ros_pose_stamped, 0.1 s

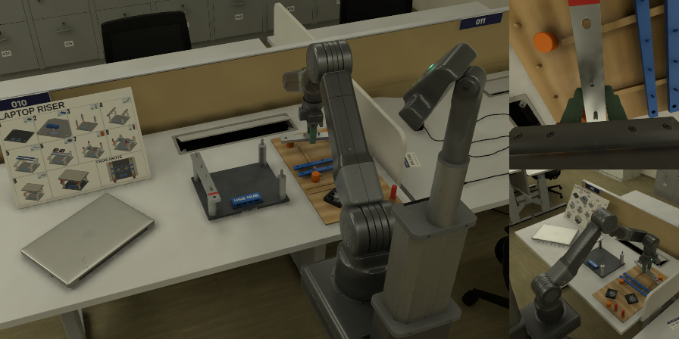R 690 -129 62, 0 0 -100, -98 21 0, 29. Base. Camera -843 581 1213, 75 -25 -61, -33 -94 -2
pose: {position: {x: 0.6900, y: -0.1290, z: 0.0618}, orientation: {x: -0.630, y: 0.777, z: 0.000, w: 0.003}}
gripper: {position: 0.0294}
base: {forward: 0.0000, left: 0.0000, turn_left: 0.000}

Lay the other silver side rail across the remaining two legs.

pose: {position: {x: 0.6713, y: -0.0981, z: 0.1092}, orientation: {x: -0.501, y: 0.866, z: 0.000, w: 0.002}}
gripper: {position: 0.0204}
base: {forward: -0.0001, left: 0.0000, turn_left: 0.000}
